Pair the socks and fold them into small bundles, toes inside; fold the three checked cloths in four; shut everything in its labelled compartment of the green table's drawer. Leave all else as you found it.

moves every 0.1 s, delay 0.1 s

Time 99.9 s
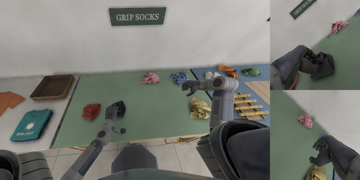C552 R589628345500600500480500598033t515523624i521571625m504571625r488571622l472574609e591621258 L464664328505582557493557418015t515468624i521439625m504437625r487436622l472433610e420624211

L499498497t500504500i500495500m500498500
L499497497t500500501
L499497496t500499500i500501500
L500498496t500495499i500500501r500503500l501503500
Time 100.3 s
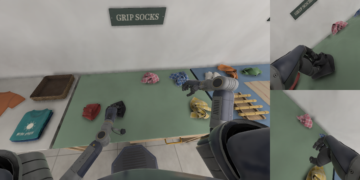C552 R589628345500600500480500598033t515523624i521571625m504571625r488571622l472574609e591621258 L464663327505582557493557418028t515475625i521432625m504432625r487433622l472431610e420624210

Lt501491498i500502500m500501500r500504500l501504500
Lt500493499
Lt500497500
Lt499506501i500499500m500499500r500496500l500496500
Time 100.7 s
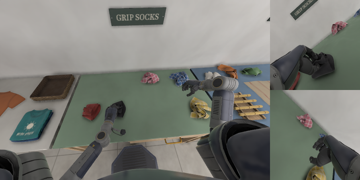C552 R589628345500600500480500598033t515523624i521571625m504571625r488571622l472574609e591621258 L464663326505582557493557418018t516467623i521434625m504433625r487436622l473434610e419623209

L499499499t500510501i500496500m500496500r500492500l500492500
L499495496499501500500t500511500i500494500m500494500r500491500l500491500
L499491492497502500500t500507500
L499486489495502500500
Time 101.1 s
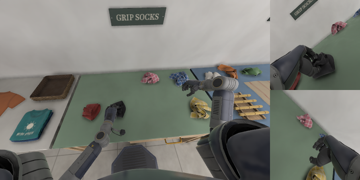C552 R589628345500600500480500598033t515523624i521571625m504571625r488571622l472574609e591621258 L464662325505583556493556418033t515477624i521429625m504429625r487428622l473426610e419623209

L498481488494503501500
L498478490494504501500
L497477493493504501500
L492476497491505501500e469489521
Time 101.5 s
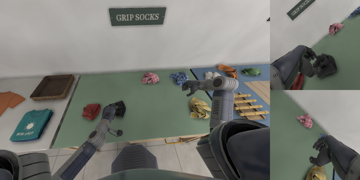C552 R590628345500600500480500598033t515523624i521571625m504571625r488571622l472574609e591621258 L463653321507587548488548413036t515479624i521428625m504427625r487427622l473425610e410619210

L487475499489506502500e463485528
L480474500489507503500e460477529
L473473500489507503500e458468526
L467472501489506502500e464466519
